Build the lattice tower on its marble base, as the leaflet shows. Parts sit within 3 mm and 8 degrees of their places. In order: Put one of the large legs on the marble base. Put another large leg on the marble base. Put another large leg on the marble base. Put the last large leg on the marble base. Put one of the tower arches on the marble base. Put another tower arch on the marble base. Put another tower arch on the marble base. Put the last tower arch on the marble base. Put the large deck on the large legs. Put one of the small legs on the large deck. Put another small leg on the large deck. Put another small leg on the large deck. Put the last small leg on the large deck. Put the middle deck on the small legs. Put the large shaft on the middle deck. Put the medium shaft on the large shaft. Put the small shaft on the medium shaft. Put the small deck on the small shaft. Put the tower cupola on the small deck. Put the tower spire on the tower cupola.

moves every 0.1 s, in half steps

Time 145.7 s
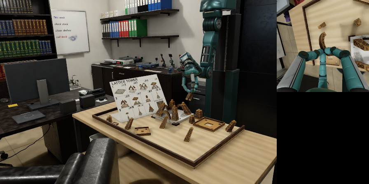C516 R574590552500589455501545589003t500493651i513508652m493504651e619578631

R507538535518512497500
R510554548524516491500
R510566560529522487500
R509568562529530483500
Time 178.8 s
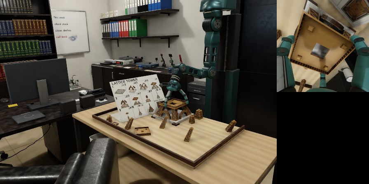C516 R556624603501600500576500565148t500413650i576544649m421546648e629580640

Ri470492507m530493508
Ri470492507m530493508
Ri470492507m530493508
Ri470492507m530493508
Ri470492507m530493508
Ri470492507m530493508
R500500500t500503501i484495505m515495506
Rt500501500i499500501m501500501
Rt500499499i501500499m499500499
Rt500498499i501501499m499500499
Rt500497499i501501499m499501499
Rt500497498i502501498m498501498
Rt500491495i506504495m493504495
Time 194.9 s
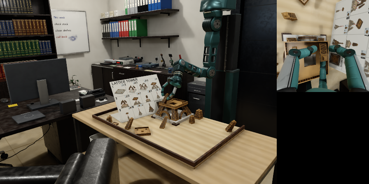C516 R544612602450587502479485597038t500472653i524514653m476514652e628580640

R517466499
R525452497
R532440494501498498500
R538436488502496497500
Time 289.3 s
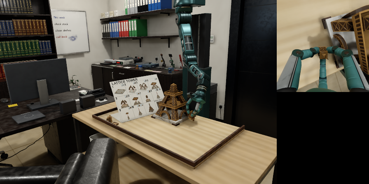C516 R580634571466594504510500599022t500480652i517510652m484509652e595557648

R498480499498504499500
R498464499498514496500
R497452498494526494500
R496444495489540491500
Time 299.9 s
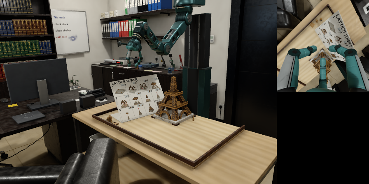C516 R482551591482597515552497585040t500472652i525514652m476514652e543533637

R384498491498522503500
R390498492496520507500
R396496494493518508500
R406496497492514509500
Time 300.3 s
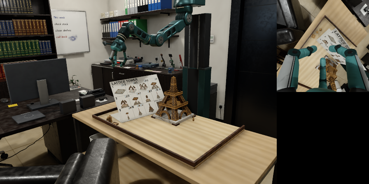C516 R459550591482597515564500577040t500472652i525514652m476514652e531517635

R415496498491512511500
R434498498491508511500
R450498498493504512500
R466500498495502509500
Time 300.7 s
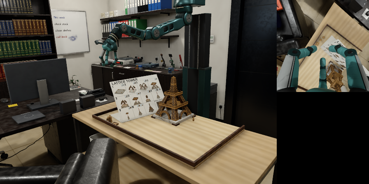C516 R446549591476596511568508573040t500472652i525514652m476514652e524505636

R480500498497502505500
R489500498
R497502498499500502500
hold
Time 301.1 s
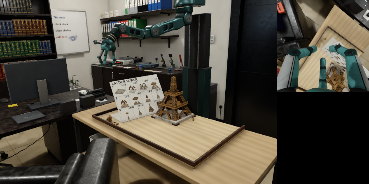C516 R443549590474596510569510572040t500472652i525514652m476514652e523502636

hold
R502500501
R502504501
R500510500e500514500
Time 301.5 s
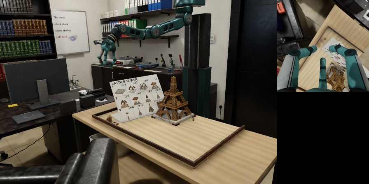C516 R444550590474596510569511572040t500472652i525514652m476514652e524503636

R500520500e500520500
R500526500e500528500
R498532499e500534500
R500540500e500542500
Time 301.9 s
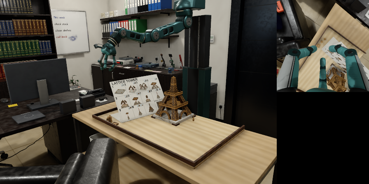C516 R444557590474596510569511572040t500472652i525514652m476514652e524509636

R500544500e502546501
R500552500e502550501
R500560500e502550501
R500554500e502548501
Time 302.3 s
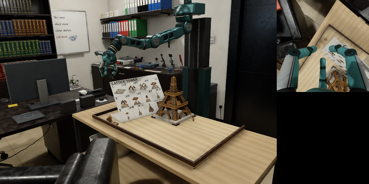C516 R444568590474596510569511572040t500472652i525514652m476514652e524519636

R500546500e500546500
R500544500e500546500
R500544500e500546500
R500544500e500546500
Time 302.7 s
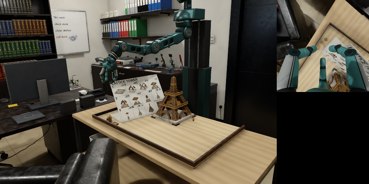C516 R444578590474596510569511572040t500472652i525514652m476514652e524529636

R500544500e500546500
R500544500e500548500
R500546500e500548500
R500546500e500546500
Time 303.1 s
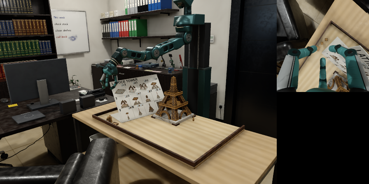C516 R444588590474596510569511572040t500472652i525514652m476514652e524539636

R500546500e500546500
R500546500e500546500
R500546500e500546500
R500546500e500546500
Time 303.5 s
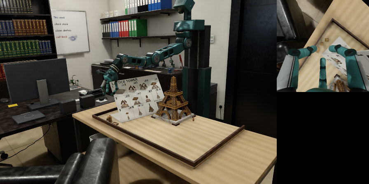C516 R444598590474596510569511572040t500472652i525514652m476514652e524549636

R500544500e500546500
R500544500e500546500
R500546500e500546500
R500544500e500546500
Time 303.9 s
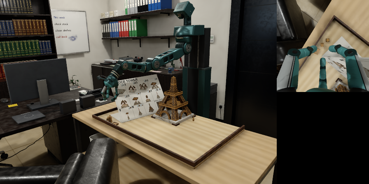C516 R444608590474596510569511572040t500472652i525514652m476514652e524559636

R500546500e500548500
R500544500e500548500
R500546500e500548500
R500546500e500546500
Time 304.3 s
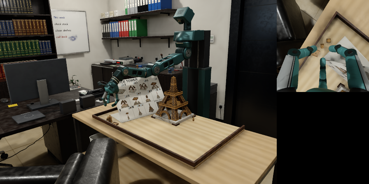C516 R444618590474596510569511572040t500472652i525514652m476514652e524569636

R500546500e500546500
R500544500e500546500
R500542500e500546500
R500536500e500544500
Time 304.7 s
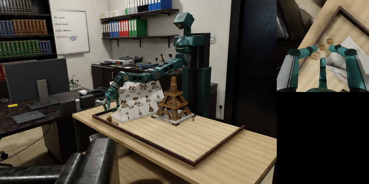C516 R444628590474596510569511572040t500472652i525514652m476514652e524579636

R500526500e500536500
R500518500e502522501
R500512500e502510501
hold
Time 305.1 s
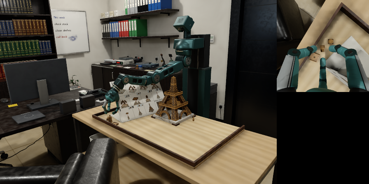C516 R444631590474596510569511572040t500472652i525514652m476514652e524584636

hold
hold
hold
R499506502t500504500i497498500m503498500
R499512502
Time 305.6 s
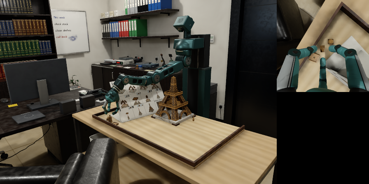C516 R444632591474596510569511572037t500474652i524514652m477513652e524585636

R499522502500502500500i497498500
R499532502t500504498i495497498m505497498
R500536500t500501500i499499500m501500500
R500534500t500503499i497498499m504498499
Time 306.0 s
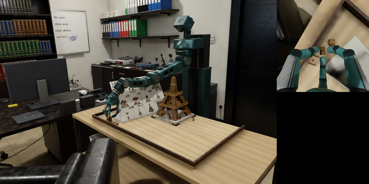C516 R443638591475596511569510571029t500477652i520512651m480511652e524585636

R500526500t500506498i493496497m508496497
R500516500t500499501i501501501m499501501
R500506500
R500502500t500495502
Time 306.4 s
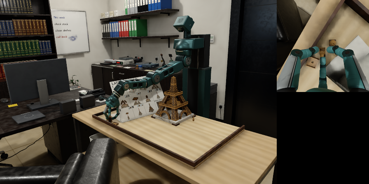C516 R443641591474596511569511571028t500477652i520511652m481511652e524585636

hold
hold
Rt500503500i498499500m503499500
Rt500505500i496498500m504497500
Rt500505500
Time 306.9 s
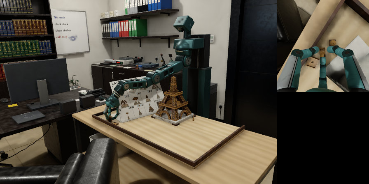C516 R443641591474596510569511571025t500479653i519511652m482510653e524585636

Rt500505500i496498500m505497500
Rt500505500i496498500m505497500
Rt500505500i496498500m505497500
Rt500501500i498499500m501499500
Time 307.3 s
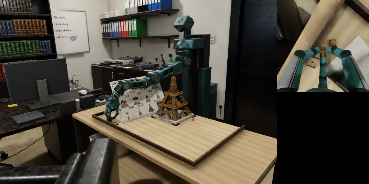C516 R443641591474596510569511571018t500483653i516509653m486508653e524585636

Rt500505497i494496496m507496496
Rt500510495i487492493m513492492
Rt500515492i482490489m519489488
Rm517490489
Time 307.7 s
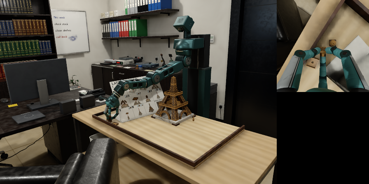C516 R443641591474596511569511571014t500485652i514508652m488507652e524585636

R500496500
R500490500t500514493i483490490
R500482500m517490489
R500478500t500515492i482489489
